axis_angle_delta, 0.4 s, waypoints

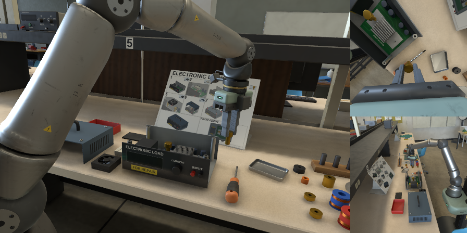R 457 -333 152, -1 0 -100, 81 -58 0, 23. Base. Camera -194 -362 388, 91 28 -30, 31 -95 6

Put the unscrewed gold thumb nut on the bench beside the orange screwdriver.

position: 0.1 -5.3 0.0; rotation: 0.00 0.00 -1.00 44.7; gripper: 0.0
base: 0.0 0.0 0.0
